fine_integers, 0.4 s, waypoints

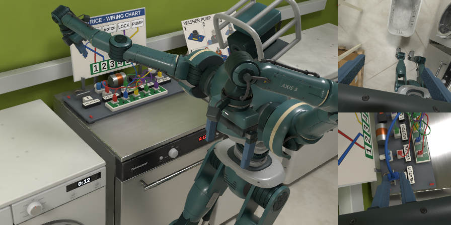R 261 -749 271, -46 -5 -88, -11 99 0, 19. L 418 294 477, 0 0 -100, 0 -100 0, 110. Base. Camera 1057 853 1081, -54 -66 -53, -80 59 8
26087,-74913,27077,1494,-26522,345,1880,41754,29449,47720,31409,20,18,11000,0,0,0

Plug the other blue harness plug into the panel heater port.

26061,-73474,11862,580,-26144,102,0,41774,29457,47707,31416,24,13,11000,-9,1,-2
